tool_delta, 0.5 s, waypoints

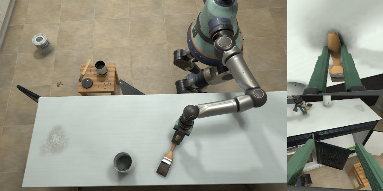R 127 704 914, -35 46 -81, -92 -2 39, 80. L 141 1077 201, -20 90 -38, 89 0 -46, 20. Camera 1892, -2 92 39, 100 3 0

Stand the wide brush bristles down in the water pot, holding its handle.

L436485407513490437480
